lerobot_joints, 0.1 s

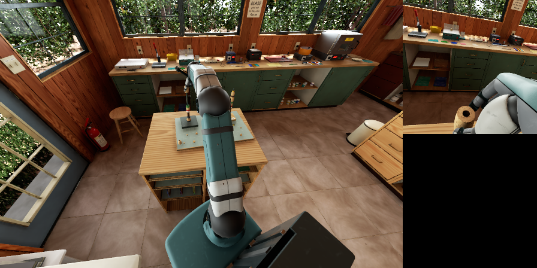R joints 23 35 66 33 44, 753 -261 306, 42 27 -87, 55 -84 0, 12, tips 16 29 124, 15 66 125, 7 45 62. Torso joints 649. Base. Camera 7 127 723, 58 -39 -71, -56 -83 0
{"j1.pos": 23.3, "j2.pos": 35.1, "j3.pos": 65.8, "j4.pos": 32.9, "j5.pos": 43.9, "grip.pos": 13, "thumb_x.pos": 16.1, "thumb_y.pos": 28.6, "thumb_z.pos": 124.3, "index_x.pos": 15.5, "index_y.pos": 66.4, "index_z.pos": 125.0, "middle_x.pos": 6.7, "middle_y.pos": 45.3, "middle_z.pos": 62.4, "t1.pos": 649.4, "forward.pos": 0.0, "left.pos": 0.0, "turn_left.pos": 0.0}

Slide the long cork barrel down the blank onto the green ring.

{"j1.pos": 23.2, "j2.pos": 35.2, "j3.pos": 67.1, "j4.pos": 31.4, "j5.pos": 44.0, "grip.pos": 0, "thumb_x.pos": 17.2, "thumb_y.pos": 40.7, "thumb_z.pos": 121.2, "index_x.pos": 17.1, "index_y.pos": 54.3, "index_z.pos": 121.9, "middle_x.pos": 6.8, "middle_y.pos": 45.3, "middle_z.pos": 62.3, "t1.pos": 649.4, "forward.pos": 0.2, "left.pos": 0.0, "turn_left.pos": 0.0}
